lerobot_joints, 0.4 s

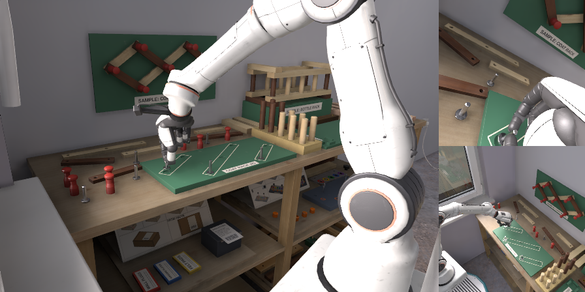R joints 0 15 111 -55 33 61, 674 -58 49, 3 -2 -100, 84 -54 3, 0, tips 25 51 155, 26 78 157, 9 63 91, -15 60 82, -31 59 74. Torso joints 371. Base. Camera -38 579 444, 59 -74 -34, -77 -63 3
{"j1.pos": -0.2, "j2.pos": 14.5, "j3.pos": 111.1, "j4.pos": -55.0, "j5.pos": 32.8, "j6.pos": 61.3, "grip.pos": 0, "thumb_x.pos": 24.6, "thumb_y.pos": 51.2, "thumb_z.pos": 154.6, "index_x.pos": 26.1, "index_y.pos": 77.9, "index_z.pos": 156.8, "middle_x.pos": 9.4, "middle_y.pos": 62.8, "middle_z.pos": 91.3, "ring_x.pos": -14.6, "ring_y.pos": 59.6, "ring_z.pos": 81.8, "little_x.pos": -30.9, "little_y.pos": 58.9, "little_z.pos": 74.1, "t1.pos": 370.8, "forward.pos": 0.0, "left.pos": 0.0, "turn_left.pos": 0.0}

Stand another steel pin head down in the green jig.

{"j1.pos": -0.1, "j2.pos": 15.2, "j3.pos": 111.6, "j4.pos": -56.2, "j5.pos": 31.9, "j6.pos": 63.2, "grip.pos": 0, "thumb_x.pos": 25.2, "thumb_y.pos": 54.1, "thumb_z.pos": 153.2, "index_x.pos": 26.9, "index_y.pos": 75.0, "index_z.pos": 155.0, "middle_x.pos": 9.4, "middle_y.pos": 62.2, "middle_z.pos": 92.0, "ring_x.pos": -14.4, "ring_y.pos": 59.4, "ring_z.pos": 81.9, "little_x.pos": -30.1, "little_y.pos": 58.4, "little_z.pos": 74.6, "t1.pos": 370.8, "forward.pos": 0.0, "left.pos": 0.0, "turn_left.pos": 0.0}
